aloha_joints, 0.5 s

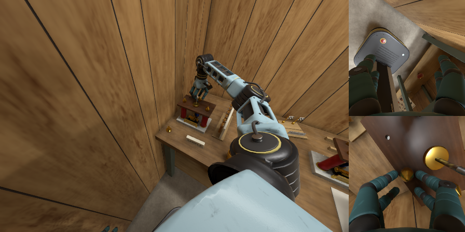R joints 57 69 -42 62 -108 99 91, 467 -581 932, 0 0 -100, 25 97 0, 31, tips 19 -23 131, 19 23 131, -19 23 131, -19 -23 131. L joints -42 12 0 132 -150 81 -40, 239 171 709, 11 -37 -92, 67 -65 34, 112, tips 19 66 131, 19 -66 131, -19 -66 131, -19 66 131. Torso joints 672. Base. Head -42 45. Camera 112 -56 1375, 53 -47 -71, -67 -74 0
[-0.728, 0.204, -0.001, 2.308, -2.621, 1.409, -0.699, 1.00, 0.019, 0.066, 0.131, 0.019, -0.066, 0.131, -0.019, -0.066, 0.131, -0.019, 0.066, 0.131, 0.996, 1.202, -0.736, 1.080, -1.885, 1.729, 1.592, 0.27, 0.019, -0.023, 0.131, 0.019, 0.023, 0.131, -0.019, 0.023, 0.131, -0.019, -0.023, 0.131, 0.672, 0.000, 0.000, 0.000, -0.731, 0.784]

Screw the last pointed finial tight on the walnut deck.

[-0.728, 0.204, -0.001, 2.308, -2.621, 1.409, -0.699, 1.00, 0.019, 0.066, 0.131, 0.019, -0.066, 0.131, -0.019, -0.066, 0.131, -0.019, 0.066, 0.131, 0.997, 1.201, -0.736, 1.078, -1.886, 1.729, 1.591, 0.17, 0.019, -0.019, 0.131, 0.019, 0.019, 0.131, -0.019, 0.015, 0.131, -0.019, -0.014, 0.131, 0.672, 0.000, 0.000, 0.000, -0.732, 0.783]
